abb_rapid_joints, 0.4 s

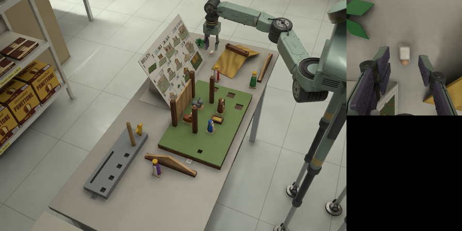R joints 62 96 -87 61 -86 96 -93, 783 -336 54, -1 0 -100, -100 -4 1, 42. Torso joints 602. Base. Camera 247 1063 1142, 34 -58 -74, -89 -44 -7
MoveAbsJ [61.6,96.0,-86.5,60.7,-86.2,96.4,-93.0], vmax, fine, tool0;
g_MoveTo 42.3;
Set_torso [601.7];
Set_base [0.0,0.0,0.0];

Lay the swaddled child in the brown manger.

MoveAbsJ [62.5,93.9,-87.8,62.6,-87.5,93.7,-93.5], vmax, fine, tool0;
